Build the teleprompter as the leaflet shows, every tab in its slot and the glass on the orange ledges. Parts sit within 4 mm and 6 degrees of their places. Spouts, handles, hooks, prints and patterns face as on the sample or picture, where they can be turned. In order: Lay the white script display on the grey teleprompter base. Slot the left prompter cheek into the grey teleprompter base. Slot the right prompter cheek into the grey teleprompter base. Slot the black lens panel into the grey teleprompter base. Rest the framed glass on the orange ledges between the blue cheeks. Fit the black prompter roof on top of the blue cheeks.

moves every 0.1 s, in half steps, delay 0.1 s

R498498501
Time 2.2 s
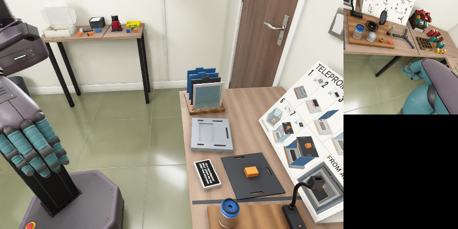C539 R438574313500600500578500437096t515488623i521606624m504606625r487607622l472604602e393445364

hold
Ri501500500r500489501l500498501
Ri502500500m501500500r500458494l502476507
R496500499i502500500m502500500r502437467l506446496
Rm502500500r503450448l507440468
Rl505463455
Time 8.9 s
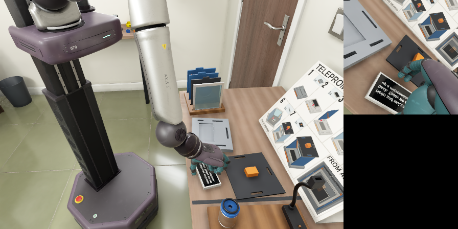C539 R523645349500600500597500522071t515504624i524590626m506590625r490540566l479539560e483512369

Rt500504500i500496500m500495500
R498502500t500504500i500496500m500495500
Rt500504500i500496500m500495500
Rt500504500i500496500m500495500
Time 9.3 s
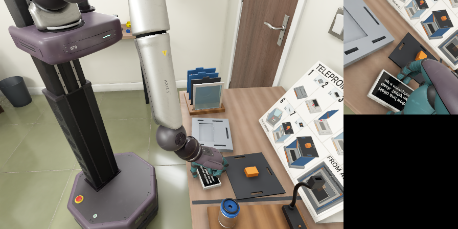C539 R522648349500600500597500523059t515510624i524584626m506583625r490540566l479539560e483514369

Rt500504500i500495500m500495500
Rt500499500i500495500m501500500
Ri500495500
Rt500505500i500498500m500497500
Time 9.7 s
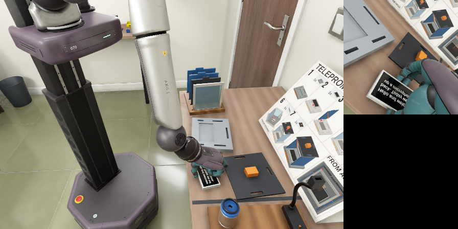C539 R522648349500600500597500522054t515511625i524580626m506580626r490540566l479539560e483514369

Rt501517498i499495499m499492498r500501498l500500498
Rt502527496i499491498m499488497r500500497
Rt502527495i499488498m500487497r500500497l500500497
Rt502527495i499486498m500486497r500500497
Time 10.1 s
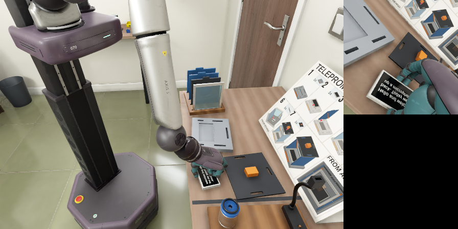C539 R522648349500600500597500522051t515513624i524579625m506579625r490540564l479539558e483514369

Rt501527495r500500497l501500498
R498490501r500500497l501501498
R500476502500502500500r500500497l500501498
R500458516500506500500
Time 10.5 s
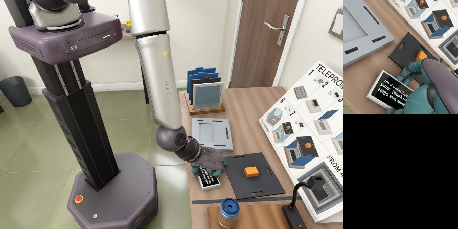C539 R522647349500600500597500522050t515513624i524578625m506578625r490540560l479540555e483513369

R503446540500512500500r500501497l500500498
R505446571500516500500
R509458597500518500500l500501498
R511470616500520500500
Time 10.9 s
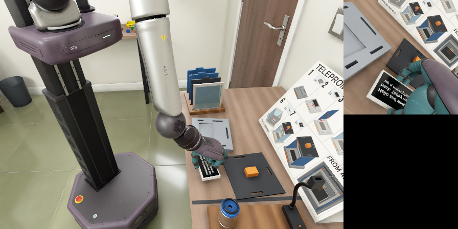C539 R524639357500600500599500516050t515513624i524578625m506578625r491541557l479540553e484503374

R511478622502520500500r499501499l500501499e535468591
R511480624501520502500
R511482624500520502500
R511490616500520502500r500502499
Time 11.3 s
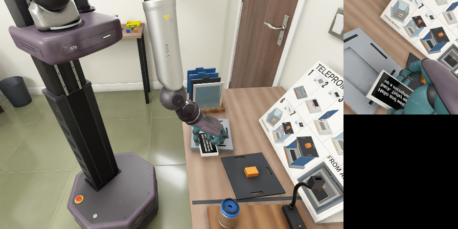C539 R526636377499600500600501504050t515513624i524578625m506578625r490542556l478541552e490497391

R507506605500520500500
R506522578500516500500
R503532548500512500500
R501528521
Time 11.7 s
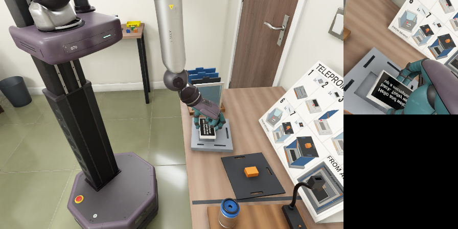C539 R528637394499600500600501493050t515513624i524578625m506578625r490543556l478542551e495499407

R499516506
hold
hold
hold
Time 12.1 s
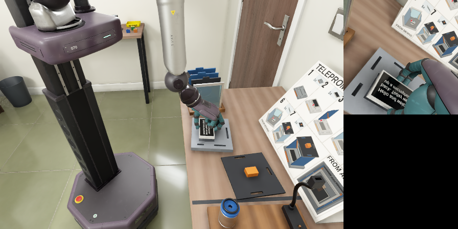C539 R528640395499600500600501491050t515513624i524578625m506578625r490543556l478542551e495502408

R498504500500502500500
R498510500499502498500
R498514500
R498512500
R498510500
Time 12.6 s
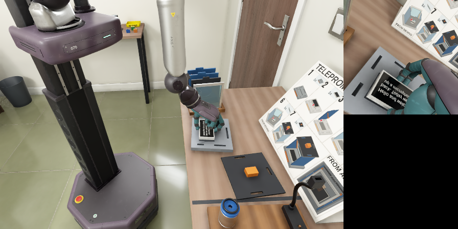C539 R528642395500600500600500490050t515513624i524578625m506578625r490543556l478542551e496503408

R498508500
R498506500
hold
hold
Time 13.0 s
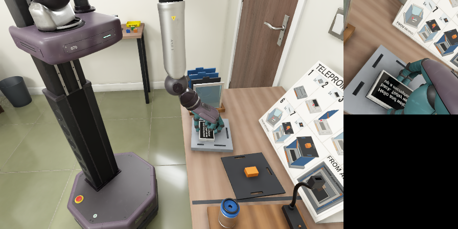C539 R528644395500600500600500490050t515513624i524578625m506578625r490543556l478542551e496505409

hold
Rt501514498i499493499m500493498
Rt501500500i500499500m500499500
Rt500498500i500502500m500502500
Rt500497500i500505500m500505500
Rt500492500i500511500m500512500r500499502l500499502
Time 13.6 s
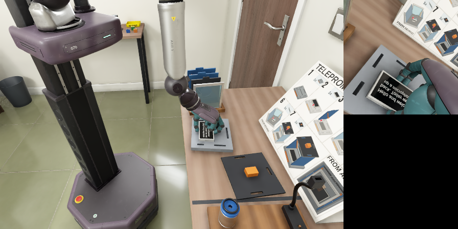C539 R528644395500600500600500490055t515510624i524580625m506579625r490543556l478542551e497506409

Rt500491500i500510500m500513500r500496504l500499504
Rt500495500m500512500r500499505l500499503
Rr500499503l501498503
Rt500501500r500501504l501498503
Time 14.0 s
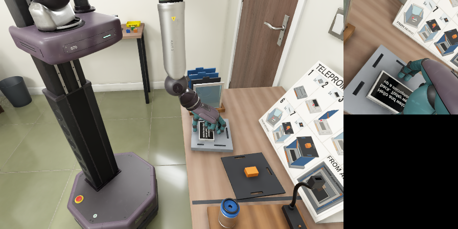C539 R528644395500600500600500490074t515502625i524590625m506594625r490541560l478540555e497506409

Rl501499503
R498494500m500499500r500500503
R498482500m500498500l500500502
R498474500m500496500r500500502
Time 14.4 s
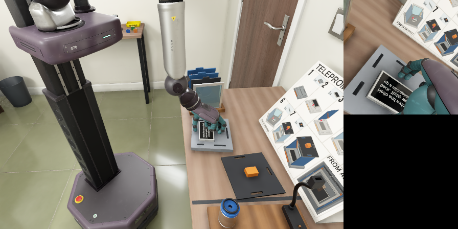C539 R528643395500600500600500490074t515503625i524590625m506595625r490541564l479539558e497505409

R496470499r500500502
R496476501m500497500r500499501
hold
R498492500
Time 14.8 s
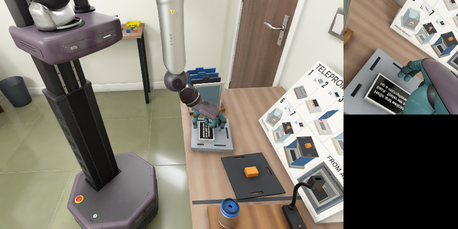C539 R528639395500600500600500490072t515503625i524590625m506591625r490540566l479538559e496501408

hold
R498498500
hold
R498498501t500505500i500494500m500494500
R498488508500494500500t500511500i500488500m500488500
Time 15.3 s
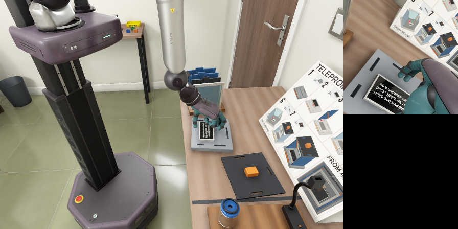C539 R528639395500600500600500490072t515503625i524590625m506590625r490540566l479538559e495501408

R496476517500486500500t500511500i500488500m500488500
R497458530500474500500t500510500i500488500m500488500
R496444540500464498500t500509500i500495500m500495500
R497436547500456498500t500502500i500495500m500496500e476440490
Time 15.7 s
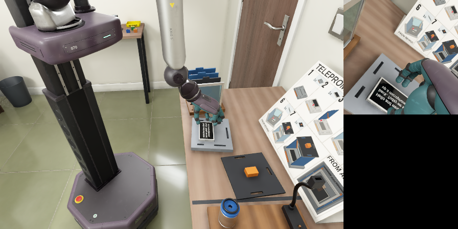C539 R528635398500600500600500500044t515516625i524575625m506575625r490540566l479538559e494497408

R496432550500454498500t500503500i500498500
R496430550500452500500m500498500
R495430552500452498500t500510498i499495499m500495498r500500498l500501499
R495430552502452499500t500503500i500498500m500498500r499500500l500501500
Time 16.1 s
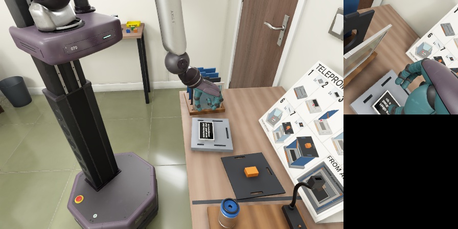C539 R528622408501600499595499530034t515522624i523571625m506571625r490540565l478539559e488484406

R495432554502454499500t500499500i500501500m500501500r500500501
R496432557502454500500
R496436559500452500500t500498500
R495438561500452498500e470458495
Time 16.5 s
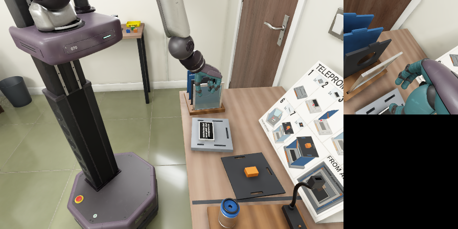C539 R528612417501600500586499552036t515521624i524572625m506572625r490540566l478539559e483477403

R495442563502452499500e477464509
R495448569502452499500
R495454573502452500500
R496460577502452500500
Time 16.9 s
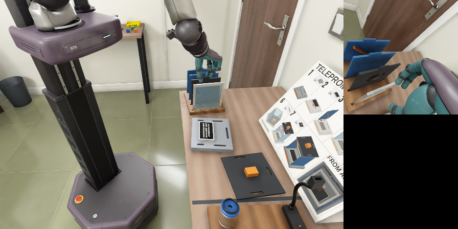C539 R528602429502600502565498576036t515521624i524572625m506572625r490540566l478539559e479469405

R495468579502452500500
R495478581502452500500
R494488583502452499500
R494500583502454499500
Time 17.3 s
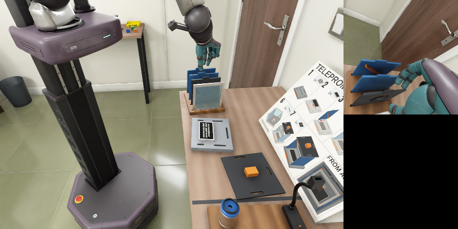C539 R528597443501600503541497591036t515521624i524572625m506572625r490540566l478539559e479468413

R494510583502454500500
R497518582500454500500
R497526582500452500500
R496536575502454499500
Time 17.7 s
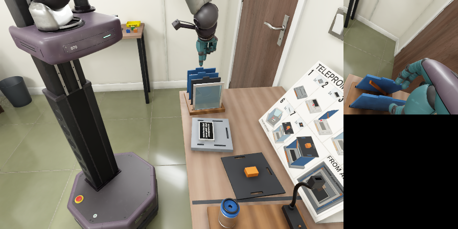C539 R528600457500600503515497599036t515521624i524572625m506572625r490540566l478539559e483473421

R494542565502456499500
R495540544502464500500
R496534526502474500500
R497522512500484500500
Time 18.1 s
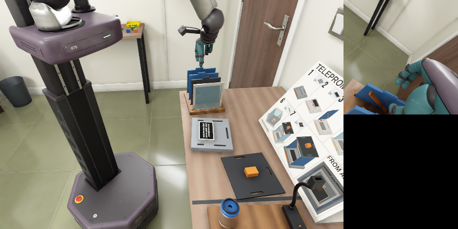C539 R528607466499600504493496600036t515521624i524572625m506572625r490540566l478539559e488482427

hold
hold
hold
hold
R498510501t500505500i500496500m500496500
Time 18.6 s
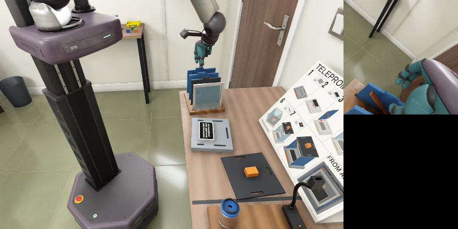C539 R528609466499600504489496599036t515521624i524572625m506572625r490540566l478539559e489484428

R496522501
R495540503i500496500m500496500
R495550503t500504500i500496500m500496500
R495548503i500496500m500496500
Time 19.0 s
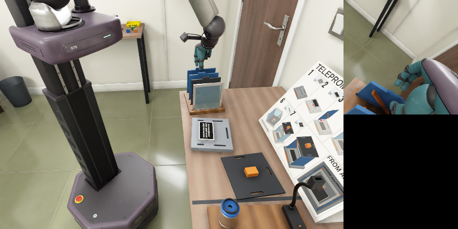C539 R528613467499600504489496599027t515526624i523568625m506568625r490540566l478539559e490486428

R498538501t500504500i500496500m500496500
R498522500t500504500i500496500m500496500
Rt500504500i500496500m500496500
Rt500504500i500495500m500496500
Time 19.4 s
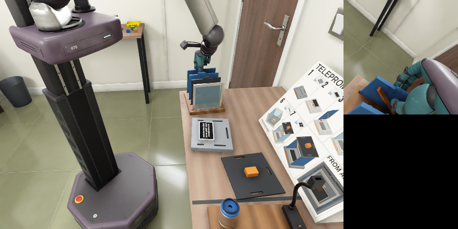C539 R527620467499600504489496599016t515531624i524562625m506562625r490540566l478539559e493492428

Rt500504500i500495500m500496500
Rt500504500i500495500m500496500
Rt500504500i500495500m500496500
Rt500504500i500495500m500496500
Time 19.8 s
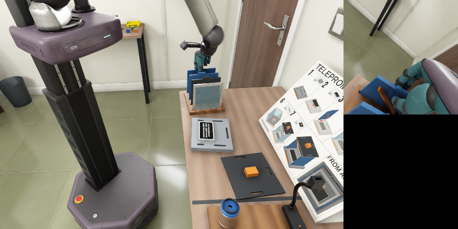C539 R527620467499600504489496599006t516536624i524556626m506557625r490540566l478539559e493492428

Rt499504500i500495500m500495500
Rt500499500i500500499m500495500
Rt500507498i499496499m500498499
Rt502520492i498491496m499494496r500500498l501500498
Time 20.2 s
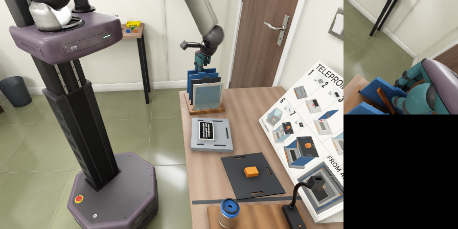C539 R527619467499600504489496599003t515535625i524554625m506554626r490540566l478539559e493492428

Rt503531486i497486494m499489493r500500497
Rt504532484i496484492m499486492r500500497l501500497
Rr500500497
Ri495484493l501499497
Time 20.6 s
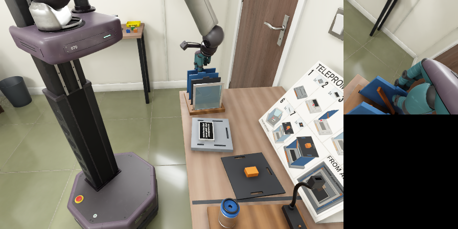C539 R527620467499600504489496599000t516538624i524553625m509553625r490540563l479540557e493492428

hold
Rm496486492l501499499
hold
hold
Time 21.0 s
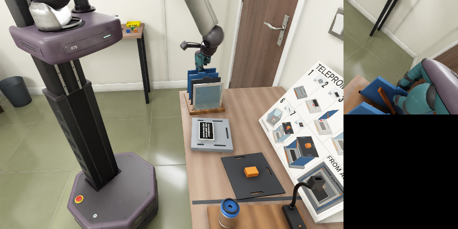C539 R527620467499600504489496599000t513539624i519554625m504554625r491540561l480538555e493492428

Ri501483492m501486492
hold
hold
hold
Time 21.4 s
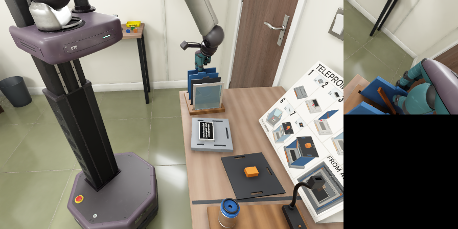C539 R528619467499600504489496599000t515538624i522553625m508553624r491540561l480538555e493492428

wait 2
R496486499e498492493
R496470499
R497444497
R497420497
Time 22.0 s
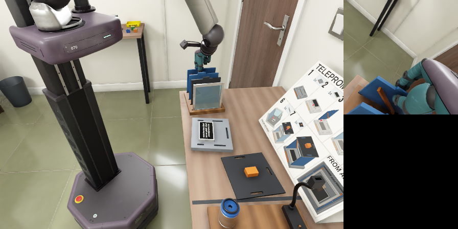C539 R527617467499600504490496599000t515538624i522553625m509553624r491540561l480538555e491489427

R497394497500502500500
R497374495
R500362484500506500500
R500362467498508501500
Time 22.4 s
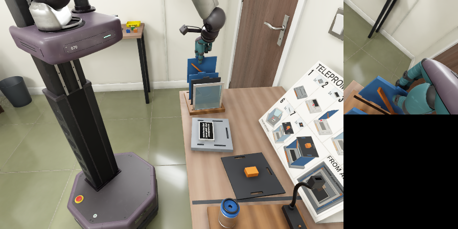C539 R527599466500600504490496599000t515538624i522553625m509553624r491540561l480538555e483474428

R503378439498510501500
R505400411498510501500e453442464
R508434385498510501500
R510464368498510501500
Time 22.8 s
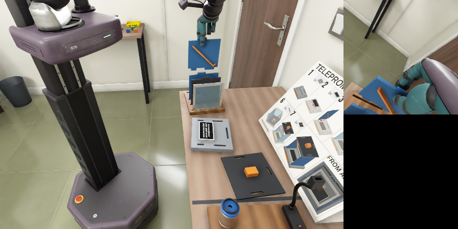C539 R528580455499600503496497600000t515538624i522553625m509553624r491540561l480538555e474463423

R509498364498508501500
R509524364498508501500
R507550370498508501500
R507570380498510501500
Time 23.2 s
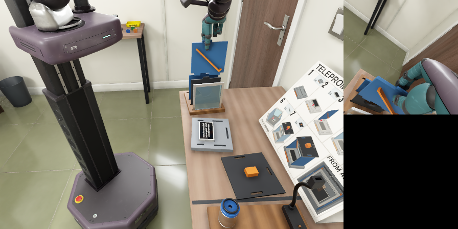C539 R530580433498600502501498600000t515538624i522553625m509553624r491540561l480538555e476465414

R506592399498510501500
R505610419498510501500
R502620443498510500500
R499620463498508500500e545586460
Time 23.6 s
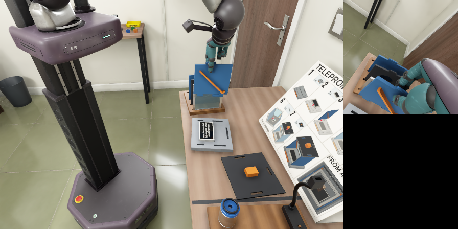C539 R531596416497600501507499600000t515538624i522553625m509553624r491540561l480538555e485477406

R498598481498506500500
R496572491498504500500
R497538497
R496516499
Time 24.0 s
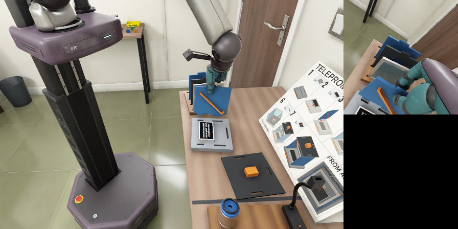C539 R531612412497600500511500599000t515538624i522553625m509553624r491540561l480538555e489487402

hold
hold
hold
R498504501501502496500
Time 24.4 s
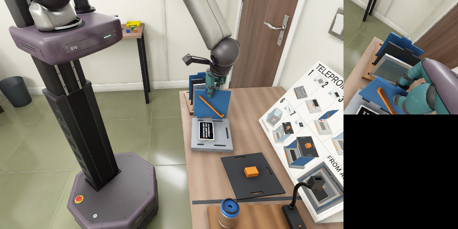C539 R531613412497600500511500599000t515538624i522553625m509553624r491540561l480538555e489488402

R500510502
R498516501499502496500
R498516500
R498514500
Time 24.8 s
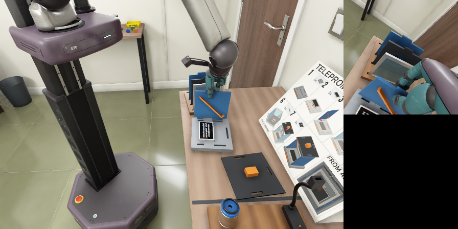C539 R532615412499600500512500599000t515538624i522553625m509553624r491540561l480538555e490489401

R498512500500500498500
hold
hold
hold
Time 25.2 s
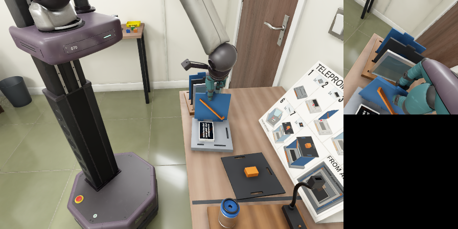C539 R532617412500600500512500599000t515538624i522553625m509553624r491540561l480538555e490490401

R496510499
R496516499
R495522497
R495528497
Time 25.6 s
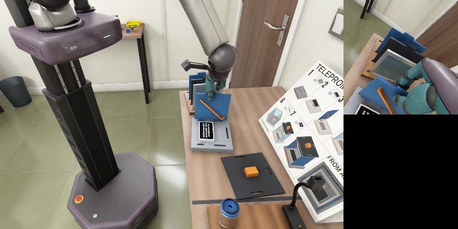C539 R532618412500600500512500599000t515538624i522553625m508553624r491540561l480538555e491491401

R495530495
R495532497500500500500
R493530496
R493526496
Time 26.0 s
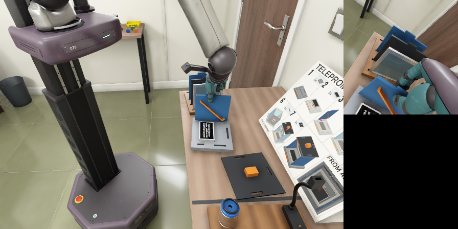C539 R532620412501600501512499599000t515538624i522553625m508553624r491540561l480538555e491493400

R492510498
R492498500
R492496500
hold
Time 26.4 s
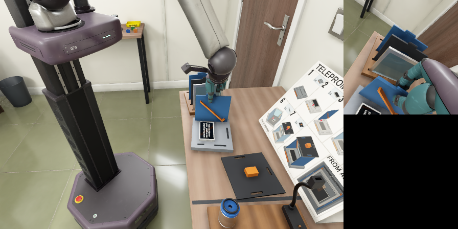C539 R532620412501600500512500599000t515538624i522553625m508553624r491540561l480538555e491492400

hold
R494498501
hold
hold
R498500500t502516494i499492497m498493497l500499500
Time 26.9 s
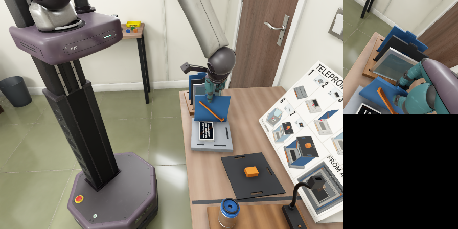C539 R532619412500600500512500599000t515538624i522553625m509553624r491540561l480538555e491492400

Rt500499500i500499500m500499500l500500501
Rt500498500i500502500m500502500l500501500
Rt500497500i500504500m501504500l500501500
Rt500491500i500512500m501512500r500500501l500500501
Rt500482500i501518500m500515500r500500502l500500502
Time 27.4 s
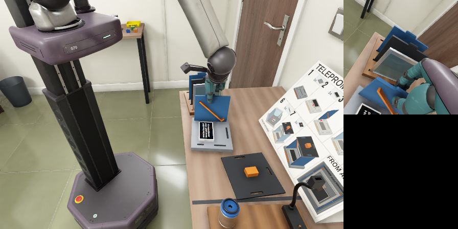C539 R532620412500600500512500599007t515534624i522556625m509557625r490540562l479539555e491492400

Rt500487500i500514500m498513500l500500503
Rt500494500i501508500r500500502l500501503
Rr500500502l500500502
Rm499501500
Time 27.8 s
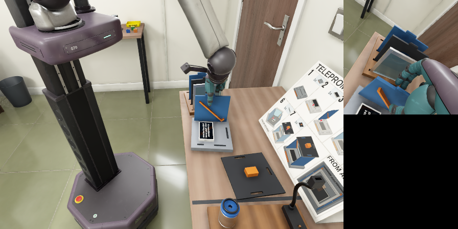C539 R532620412500600500512500599036t515521624i524572625m507572625r491540564l479539559e491492400

Rr500500502l500500501
hold
R498488501
R498472501
R498448501
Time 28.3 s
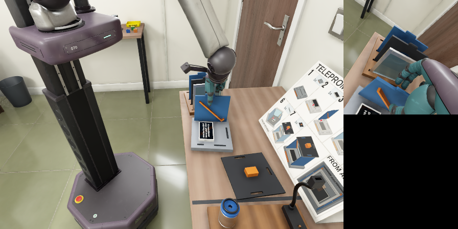C539 R532618412500600500512500599036t515521624i524573625m507572625r491540566l479539560e490491401

R496428501500498500500
R495422521498494500500e474442520
R493428556498490500500
R489446594496486501500
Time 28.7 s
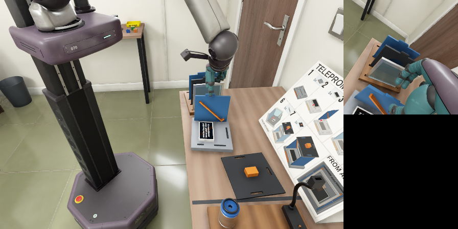C539 R531606415500600500509500600036t515521624i524573625m507572625r491540566l479539560e486481404

R487468618496484501500
R486486632496482501500
R485494636496482499500
R487502631496484499500
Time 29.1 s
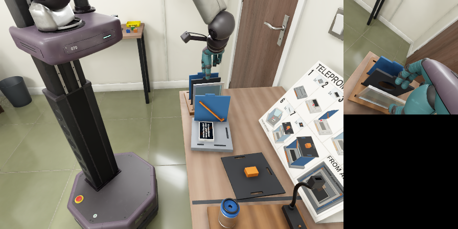C539 R530603436500600497499503600036t515521624i524573625m507572625r491540566l479539560e485477417

R487510622498484500500
R488522598498486500500
R493532564498490500500
R494530532498494500500
